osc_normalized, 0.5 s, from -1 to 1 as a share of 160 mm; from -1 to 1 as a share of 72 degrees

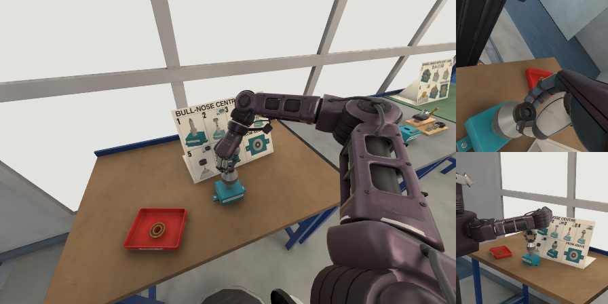R 439 -154 159, 0 0 -100, -47 88 0, 26, tips 13 19 105, 20 58 106, 5 57 106, -8 34 55, -18 33 50. Base. Camera 129 -32 526, 69 -26 -67, -36 -93 0

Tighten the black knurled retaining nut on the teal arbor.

[0.000, -0.001, -0.001, -0.001, 0.004, -0.503, 0.77, 0.006, 0.076, -0.018, -0.004, -0.016, -0.010, 0.000, -0.020, -0.013, 0.000, 0.000, -0.020, 0.005, 0.000, -0.013, 0.000, 0.000, 0.000]
